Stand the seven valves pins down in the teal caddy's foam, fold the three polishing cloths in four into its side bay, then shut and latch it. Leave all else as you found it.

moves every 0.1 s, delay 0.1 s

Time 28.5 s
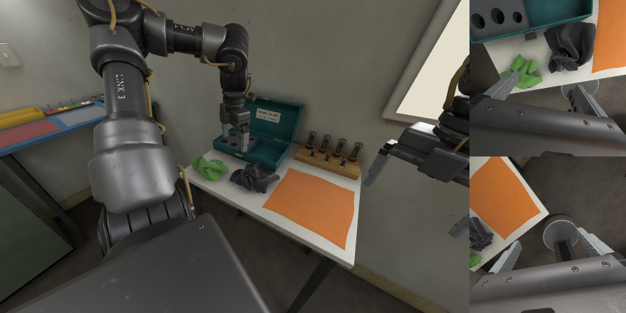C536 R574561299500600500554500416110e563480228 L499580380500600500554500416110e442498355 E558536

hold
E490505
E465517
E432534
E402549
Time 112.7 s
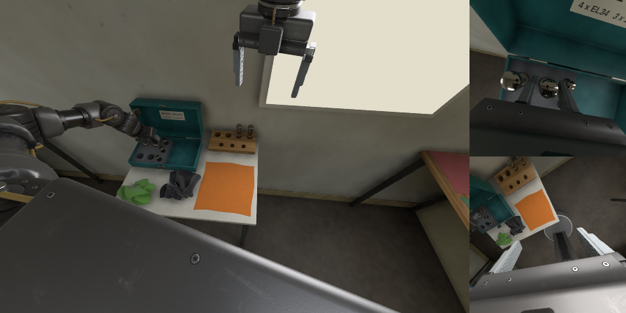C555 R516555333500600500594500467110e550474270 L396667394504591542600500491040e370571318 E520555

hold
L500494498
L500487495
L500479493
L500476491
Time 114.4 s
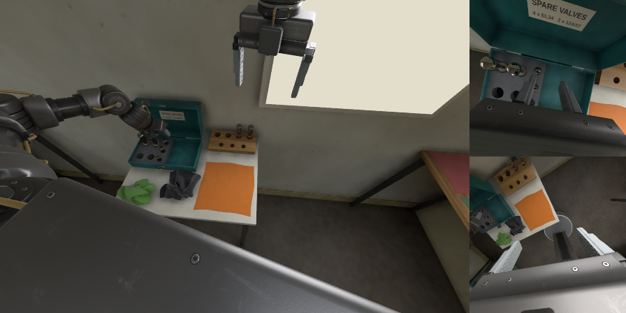C555 R516555333500600500594500467110e550474270 L417651387504591542600500491045e370566320 E520555

L539497498
L539497497
L539498497
L539498497
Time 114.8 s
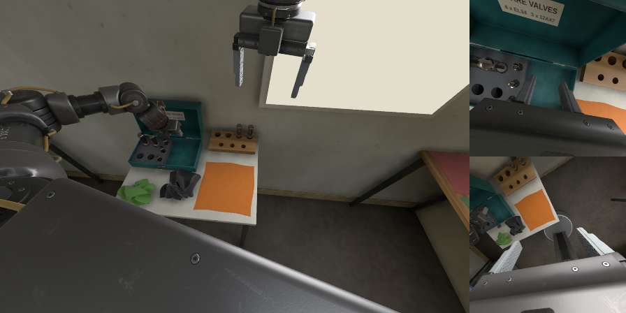C555 R516555333500600500594500467110e550474270 L431650387504591542600500491045e378569327 E520555

L539499498
L539499499
L541500499
L543501500e538504521
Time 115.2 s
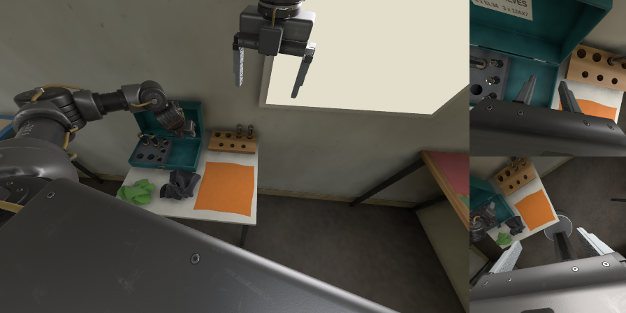C555 R516555333500600500594500467110e550474270 L447650386504591542600500491045e388572335 E520555

L547503502
L550504504
L552506505
L552507507
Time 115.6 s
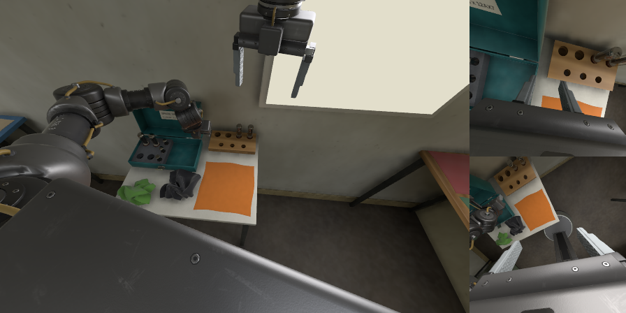C555 R516555333500600500594500467110e550474270 L465651387504591542600500491045e404574343 E520555

L552508508
L550508509
L547509510
L544509511e546504504
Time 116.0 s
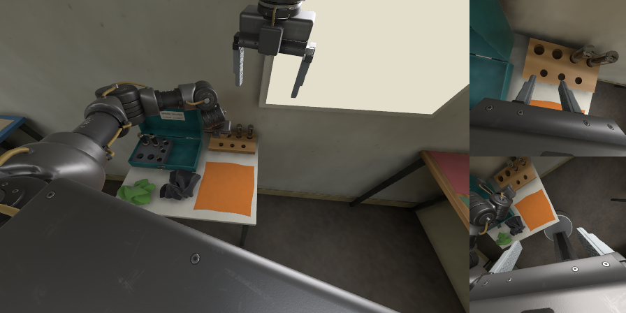C555 R516555333500600500594500467110e550474270 L484654390504591542600500491045e424578348 E520555

L537509511e541502502
L531509512e535501501
L522509512
L515508513
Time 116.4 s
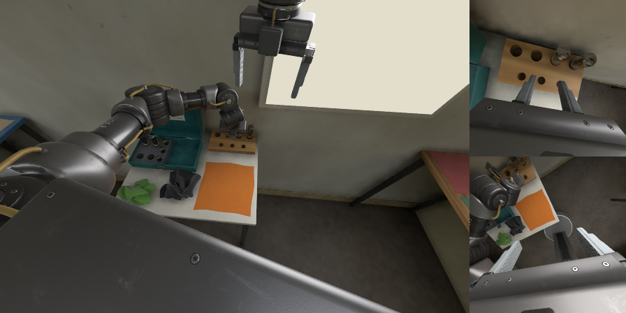C555 R516555333500600500594500467110e550474270 L500658395504591542600500491045e440579349 E520555

L508508514
L503509514
L501509515
L502508516
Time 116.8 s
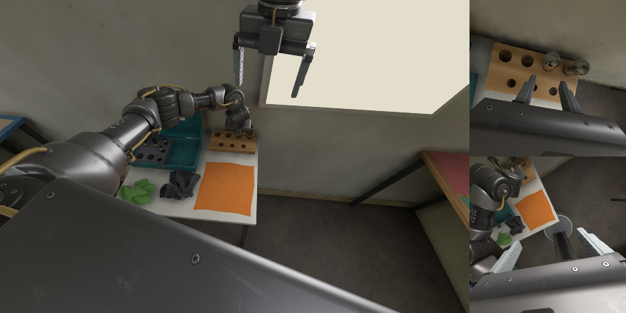C555 R516555333500600500594500467110e550474270 L504661400504591542600500491045e447580348 E520555

L502509516
L502508516
L502508515
L501507514
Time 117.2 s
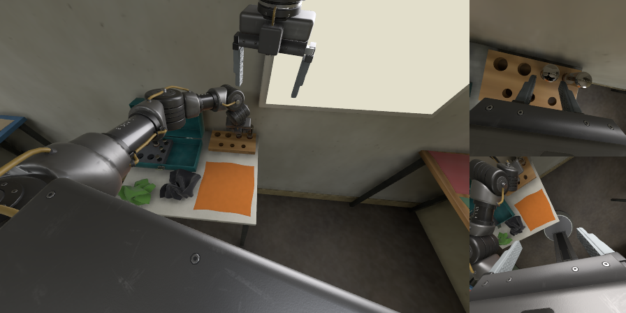C555 R516555333500600500594500467110e550474270 L505664406504591542600500491045e451581348 E520555

L501506511
L500504509
hold
hold
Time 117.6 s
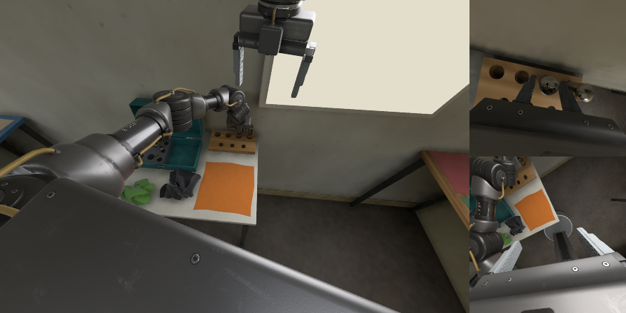C555 R516555333500600500594500467110e550474270 L505667411504591542600500491045e456582347 E520555

hold
hold
hold
L500500500500500500497
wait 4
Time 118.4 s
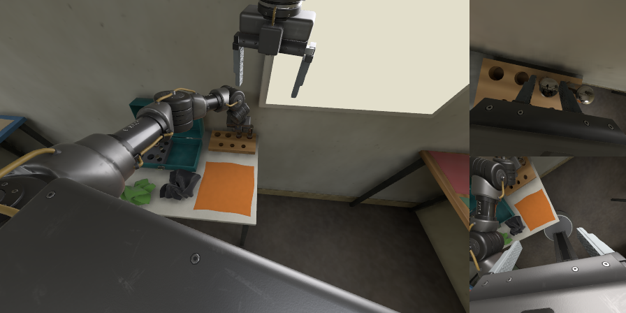C555 R516555333500600500594500467110e550474270 L505667412504591542600500491045e456582347 E520555

hold
L500500500500500500497
hold
L500500500500500500497
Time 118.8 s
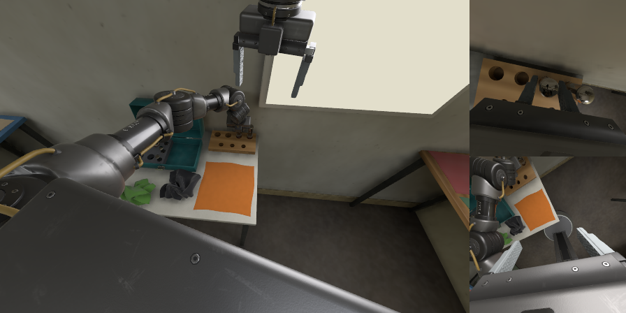C555 R516555333500600500594500467110e550474270 L505667412504591542600500491039e456582347 E520555

hold
L500499500500500500497
hold
L500499500500500500497
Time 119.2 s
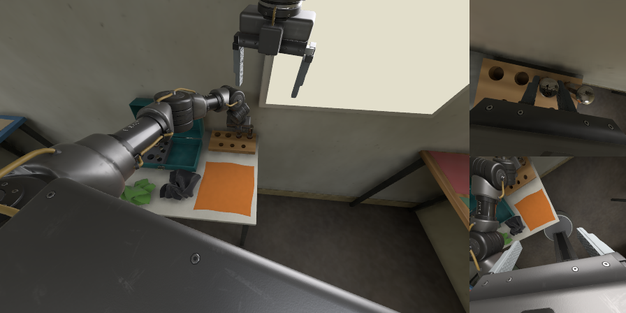C555 R516555333500600500594500467110e550474270 L505667412504591542600500491033e457582347 E520555

hold
L500500500500500500497
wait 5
L500501499
hold
hold
L500498499
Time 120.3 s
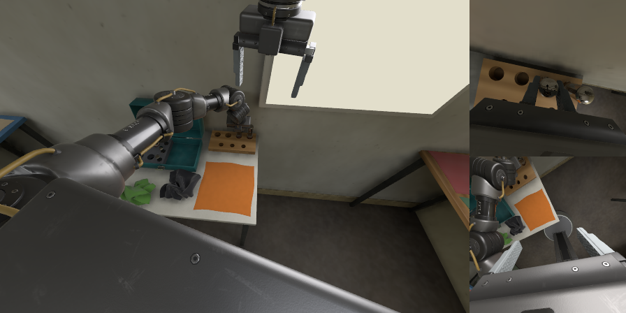C555 R516555333500600500594500467110e550474270 L505667412504591542600500491031e456582347 E520555

L500495500
L500490501
L500488500
L500487499
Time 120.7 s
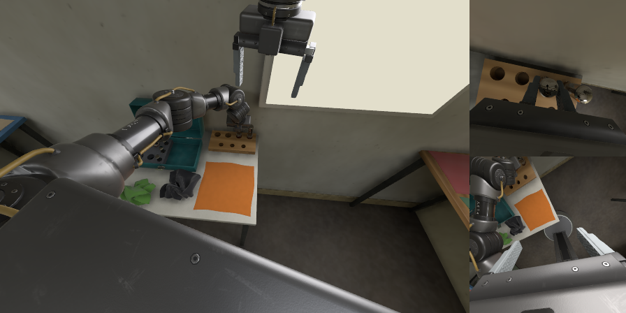C555 R516555333500600500594500467110e550474270 L505665412504591542600500491031e456581347 E520555

L500486499
L501486500
L500487500
L498487496
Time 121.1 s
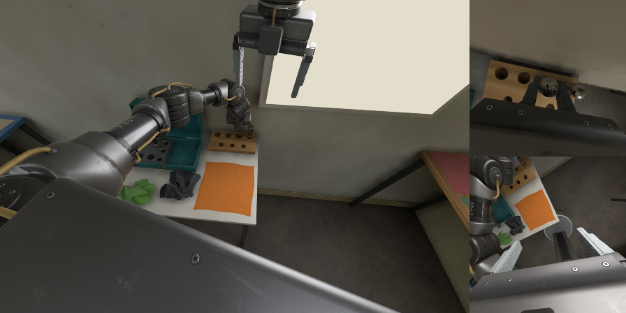C555 R516555333500600500594500467110e550474270 L505660412504591542600500491031e454578348 E520555

L495487492e488492504
L492487485e480493504
L488486479e476494504
L484487475
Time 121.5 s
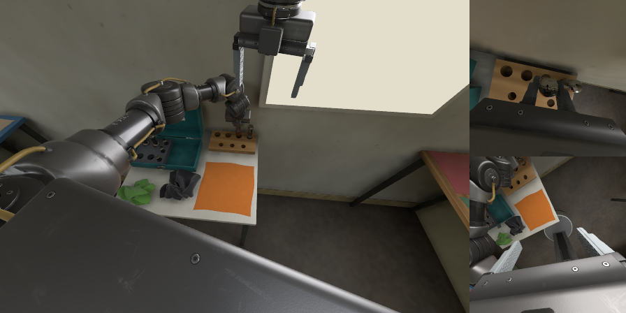C555 R516555333500600500594500467110e550474270 L503655409504591542600500491031e449576349 E520555

L482487474
L480490474
L479492476
L477494479
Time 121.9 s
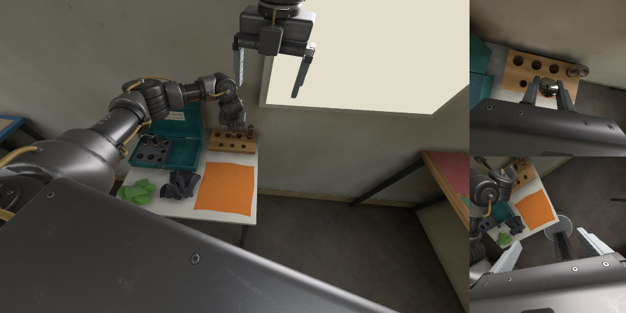C555 R516555333500600500594500467110e550474270 L497651399504590542600500491031e437575350 E520555

L474496481
L469497483
L465497484e466496495
L461497485e463487495
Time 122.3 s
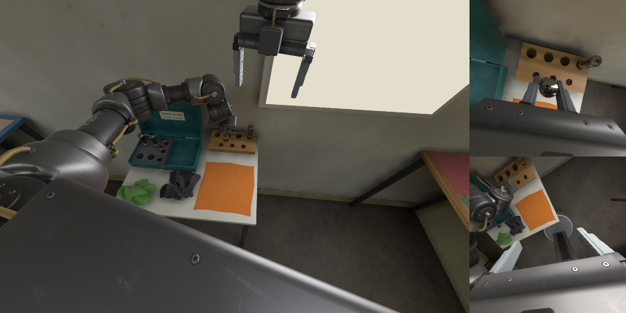C555 R516555333500600500594500467110e550474270 L487649391504591542600500491031e425576349 E520555

L458497485e460485493
L456498486e457489489
L453498487
L452498488
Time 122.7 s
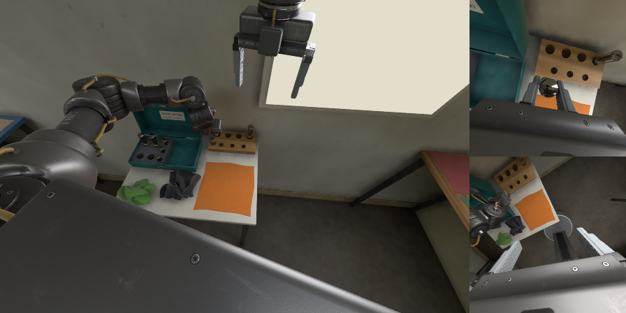C555 R516555333500600500594500467110e550474270 L471648385504591542600500491031e410571346 E520555

L453498489
L454499491
L456499492
L457500493
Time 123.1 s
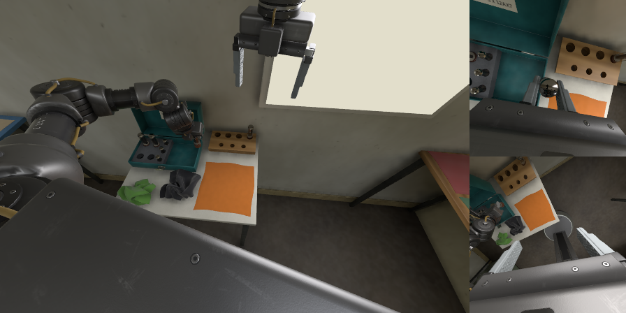C555 R516555333500600500594500467110e550474270 L452647381504591542600500491031e392570337 E520555

L456500493
L454500495
L451500495
L450500495
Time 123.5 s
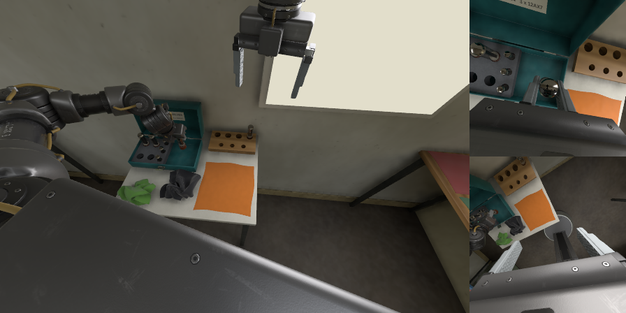C555 R516555333500600500594500467110e550474270 L435647378504591542600500491031e377567327 E520555

L449499495
L449499496
L449499496
L452500497
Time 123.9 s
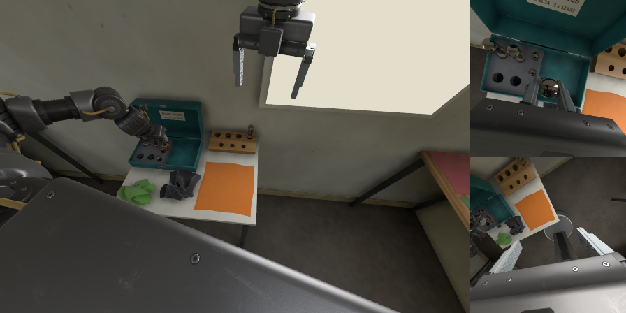C555 R516555333500600500594500467110e550474270 L415647376504591542600500491031e365562314 E520555

L454500497
L457500498
L460500498
L465500498
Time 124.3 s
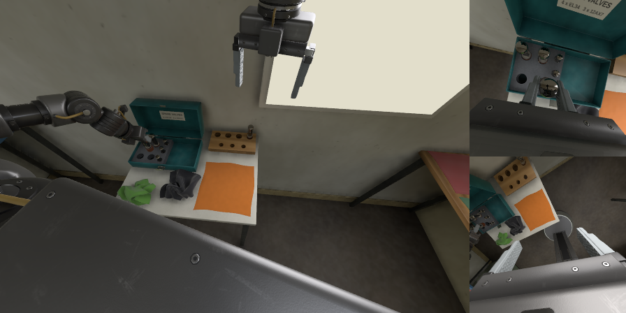C555 R516555333500600500594500467110e550474270 L397647375504591542600500491031e358557303 E520555

L471500498
L478500499
L484501500
L489503501
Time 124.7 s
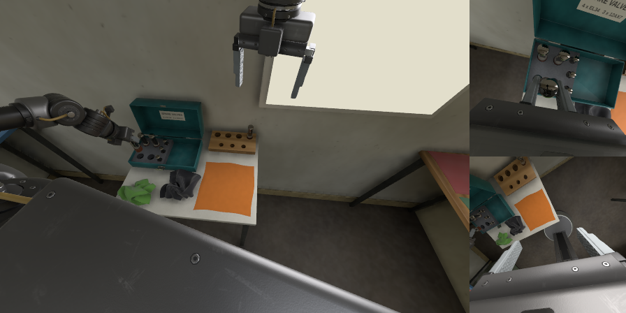C555 R516555333500600500594500467110e550474270 L385648374504591542600500491031e355554298 E520555

L493506501
L496511500
L497515501
L497517500
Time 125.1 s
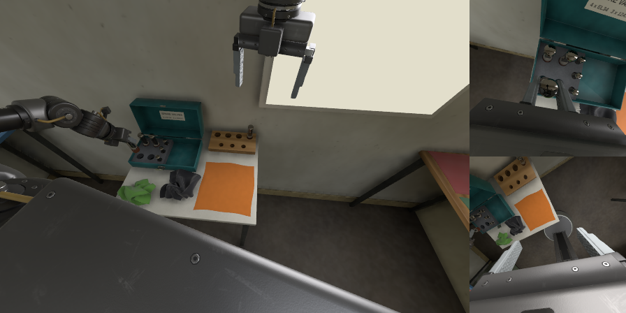C555 R516555333500600500594500467110e550474270 L381650375504591542600500491031e355555298 E520555

L498517501
L499515501
L498512500
L499506500
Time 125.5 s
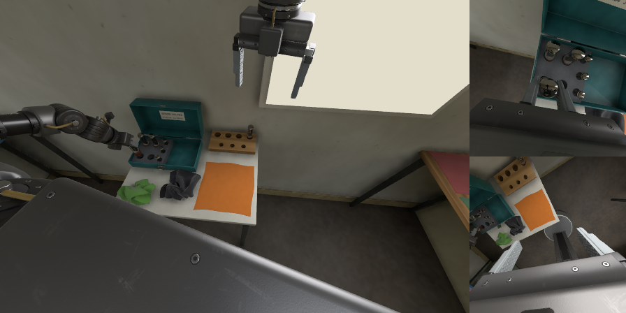C555 R516555333500600500594500467110e550474270 L380657375504591542600500491031e356557300 E520555

hold
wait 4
L501499500
hold
hold
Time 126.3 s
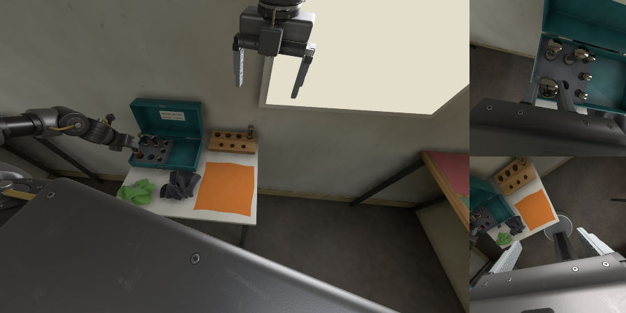C555 R516555333500600500594500467110e550474270 L380658375504591542600500491031e356558300 E520555

L500499500
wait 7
L500502500
L500504500
L501507499
L501508499
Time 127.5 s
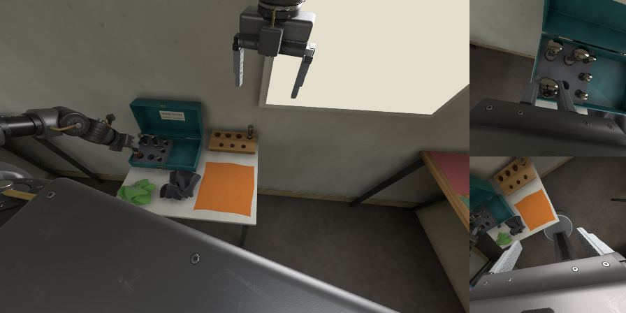C555 R516555333500600500594500467110e550474270 L380659375504591542600500491031e356558301 E520555

L500509500
L500509500
L500509500
L500509500
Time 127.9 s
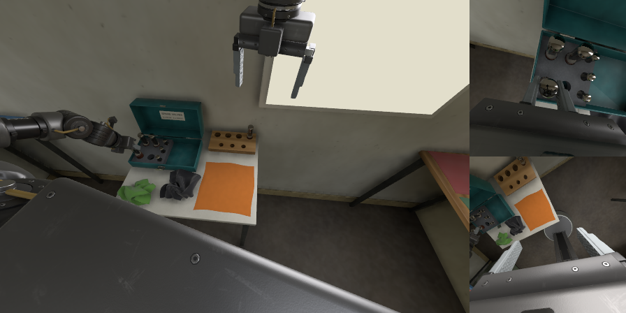C555 R516555333500600500594500467110e550474270 L380663375504591542600500491031e357560302 E520555

L500508500
L501508500
L500506500
L500505500
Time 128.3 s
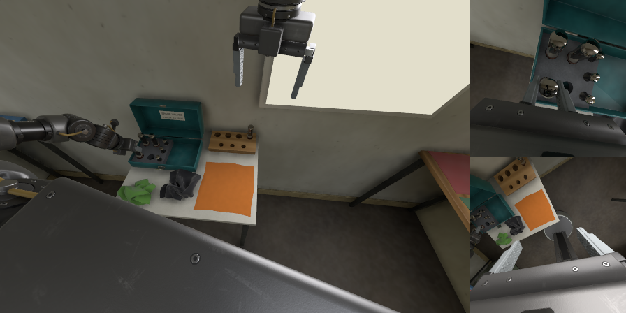C555 R516555333500600500594500467110e550474270 L380666375504591542600500491031e358562303 E520555

hold
L501501499
hold
hold
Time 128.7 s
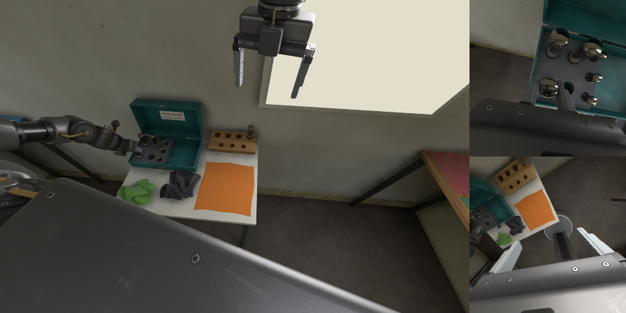C555 R516555333500600500594500467110e550474270 L380667376504591542600500491031e358562303 E520555

hold
L500501499500500500511
hold
hold
hold
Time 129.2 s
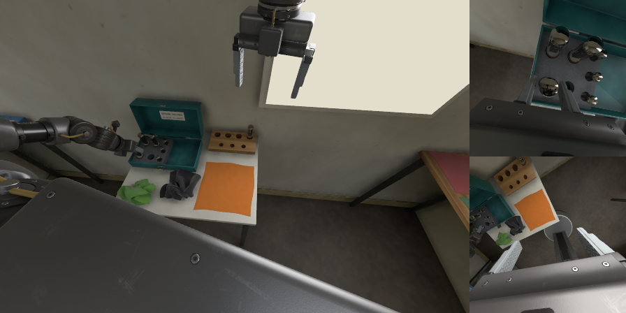C555 R516555333500600500594500467110e550474270 L380668375504590542600500491042e358562303 E520555

hold
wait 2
L500493498
L500487495
L500480493
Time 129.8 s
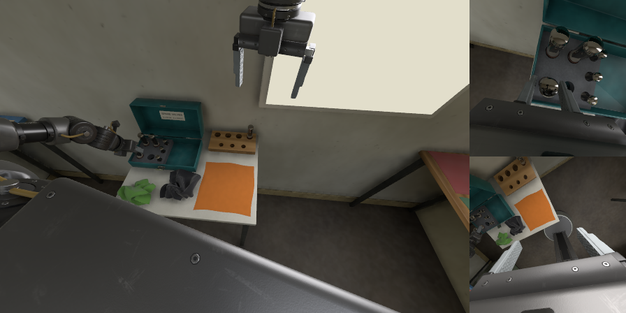C555 R516555333500600500594500467110e550474270 L380667375504591542600500491042e358562303 E520555

L500477491
L499475491
L499476491
L499481493
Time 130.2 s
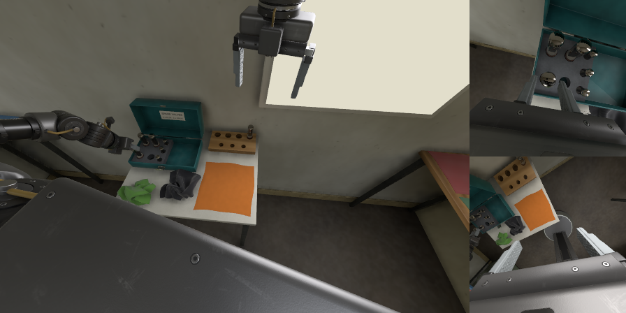C555 R516555333500600500594500467110e550474270 L380659372504590542600500491042e355557298 E520555

L503486496499500500503
L521492502
L539496507
L549498510
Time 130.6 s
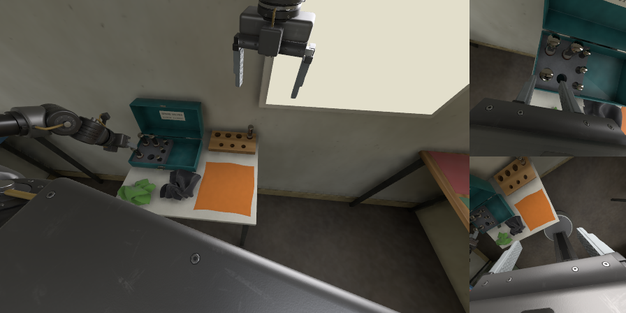C555 R516555333500600500594500467110e550474270 L382652370504591542600500491045e354554296 E520555

L547498510
L545497509e514511525
L542497508500501500500
L539497508
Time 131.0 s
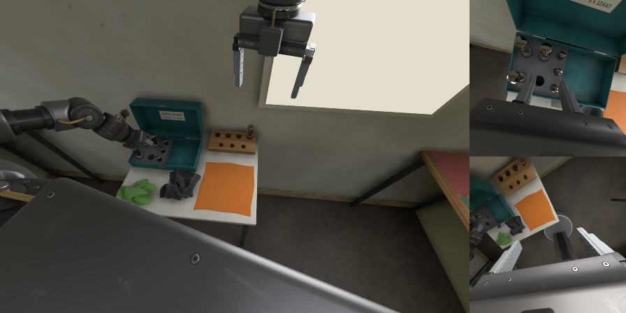C555 R516555333500600500594500467110e550474270 L400652374504591542600500491045e359560305 E520555

L538499507500502500500
L538498508
L538498508500502500500
L537498507500502500500
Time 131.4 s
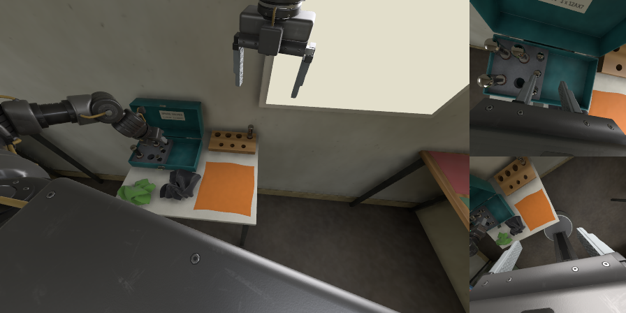C555 R516555333500600500594500467110e550474270 L415651377505591542599500489045e366563315 E520555

L536498506500502500500
L536498507500502500500
L536498507500502500500
L536499507500502500500
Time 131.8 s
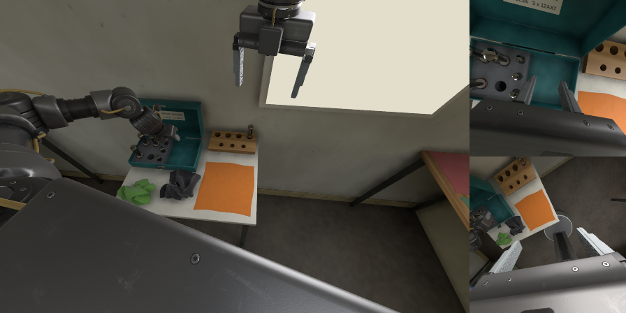C555 R516555333500600500594500467110e550474270 L430650380506591542599500486045e374567323 E520555

L536499507500502500500
L536499507500502500500e528504521
L537499507500502500500e529503521
L539500507500502500500e532504521
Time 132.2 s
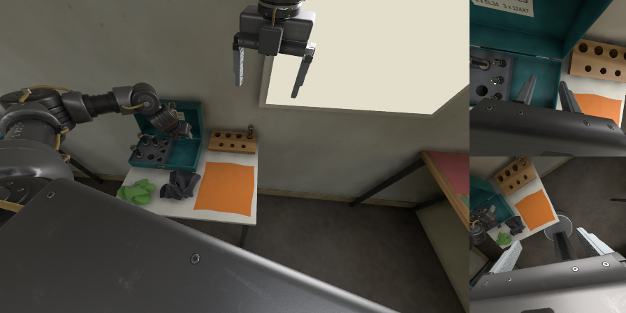C555 R516555333500600500594500467110e550474270 L444650383507591542599500484045e384570332 E520555

L541501506
L543502506500502500500
L546502506
L548503506500502500500
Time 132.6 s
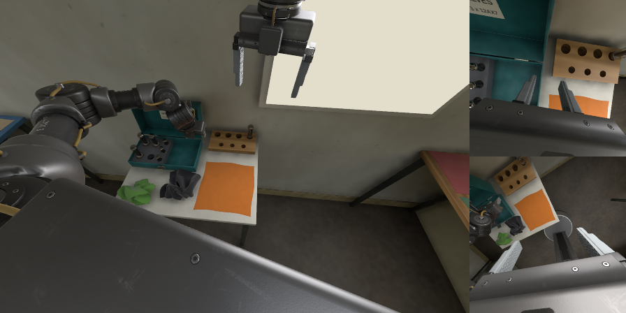C555 R516555333500600500594500467110e550474270 L459650386508591541598500481045e397572340 E520555

L548504505
L549505505500502500500
L549505505500502500500e545504512
L548506505501502500500e545502510
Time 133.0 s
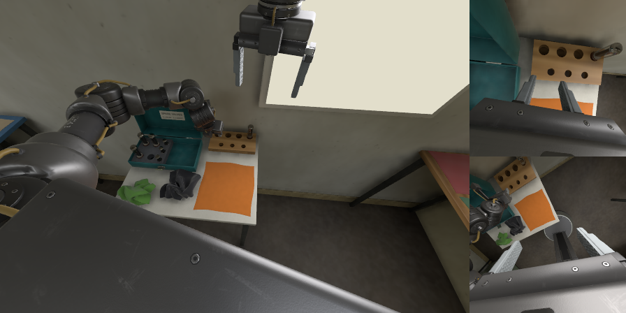C555 R516555333500600500594500467110e550474270 L478652388509591541598500479045e414576346 E520555

L547507505501502500500e545504507
L545507506500502500500
L542507506
L539507506500501500500
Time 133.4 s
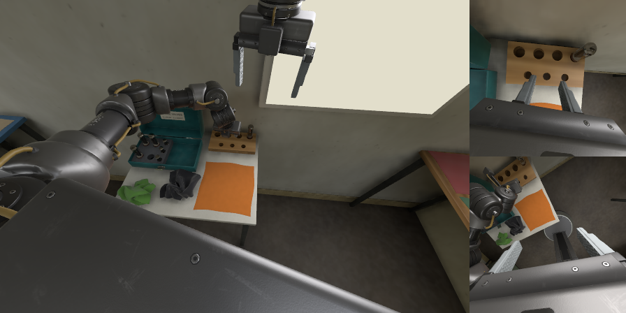C555 R516555333500600500594500467110e550474270 L496654391510591541597500476045e431577349 E520555

L535507507501501500500
L531507508
L526507508500501500500
L520507509
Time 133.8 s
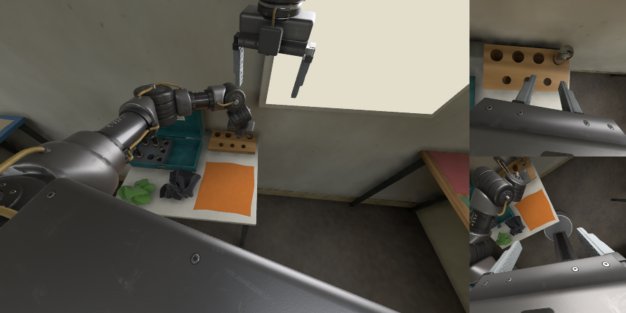C555 R516555333500600500594500467110e550474270 L510657394510591541597500475045e446579349 E520555

L514507510500501500500
L509507512
L507507513
L505508514
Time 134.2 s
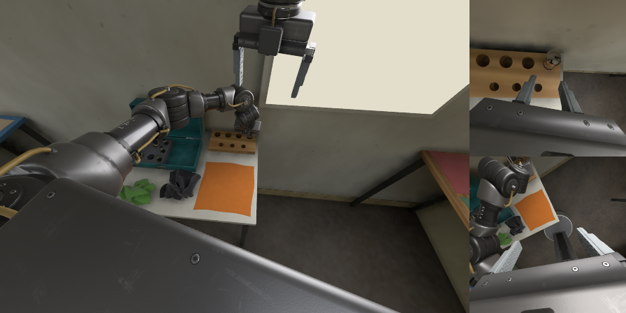C555 R516555333500600500594500467110e550474270 L517660398510591540597500474045e454580348 E520555

L505508515
L504509516
L505509516
L504509515
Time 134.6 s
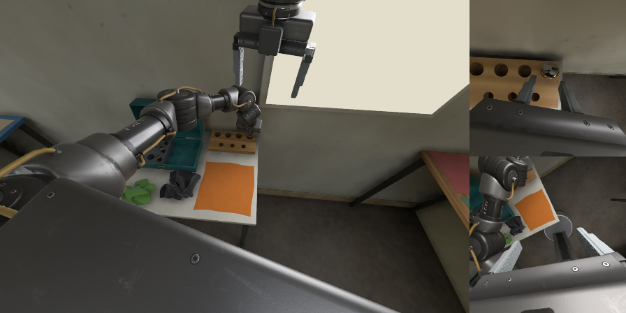C555 R516555333500600500594500467110e550474270 L519663404511591540597500474045e461581346 E520555

L503507513
L502506511
L502504509
hold
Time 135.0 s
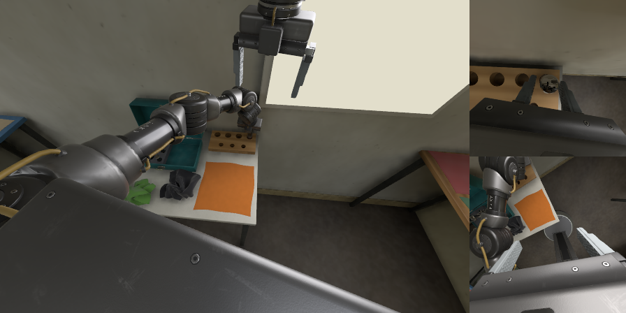C555 R516555333500600500594500467110e550474270 L520667409511591540597500474045e468581344 E520555

hold
L500500500
hold
hold
L500500500500500500497
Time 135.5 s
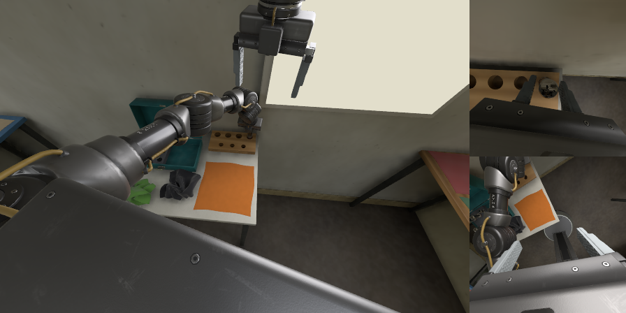C555 R516555333500600500594500467110e550474270 L520667411511591541597500474045e471582343 E520555

hold
L500500500500500500497
hold
L500500500500500500497
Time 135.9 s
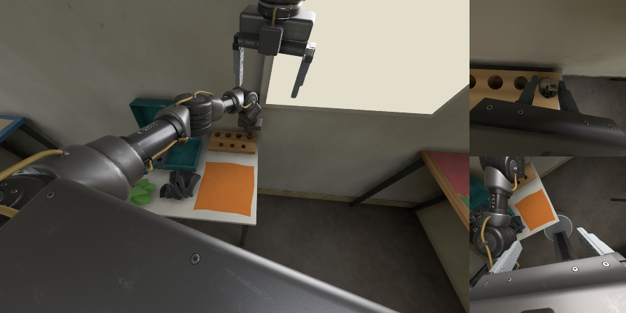C555 R516555333500600500594500467110e550474270 L520667411511591541597500474039e471582343 E520555

hold
L500500500500500500497
hold
L500499500500500500497
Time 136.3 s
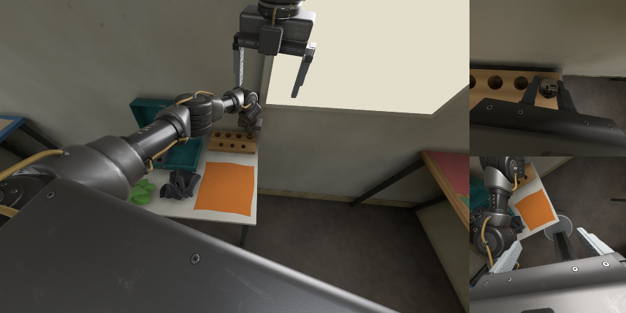C555 R516555333500600500594500467110e550474270 L520667411511591540597500474033e471582343 E520555

hold
L500499500500500500497
hold
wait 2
L500497499
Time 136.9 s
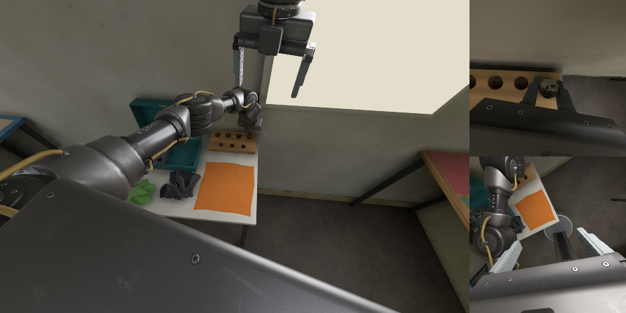C555 R516555333500600500594500467110e550474270 L520667411511591540597500474031e471582343 E520555

L500493499
L500490500
L500488500
L500487500
